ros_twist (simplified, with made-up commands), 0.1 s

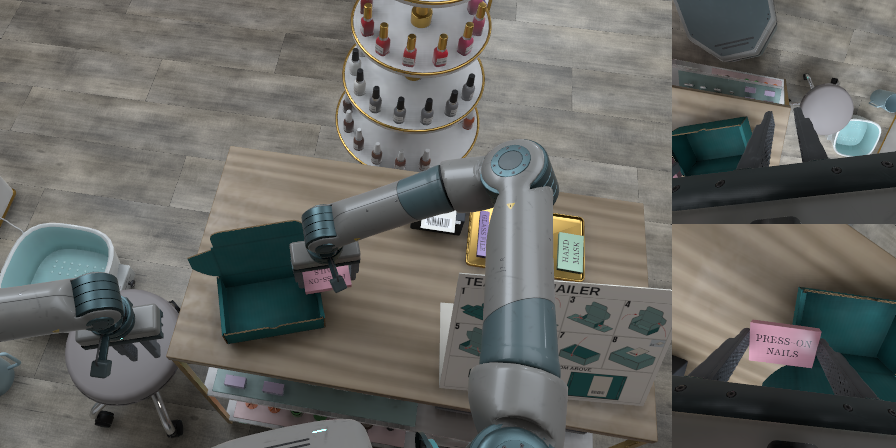R 551 -107 112, 7 -1 -100, 4 100 0, 98. L 432 255 215, 0 0 -100, 5 100 0, 30. Base. Camera 34 -37 1339, 46 -8 -88, -20 -98 -1

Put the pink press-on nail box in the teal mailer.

right_twist: {linear: {x: 0.044, y: 0.257, z: -0.035}, angular: {x: 0.01, y: 0.02, z: 0.02}}
right_gripper: {position: 0.091}
left_twist: {linear: {x: 0.000, y: 0.000, z: 0.000}, angular: {x: 0.00, y: 0.00, z: 0.00}}
left_gripper: {position: 0.030}
cmd_vel: {linear: {x: 0.000, y: 0.000}, angular: {z: 0.00}}
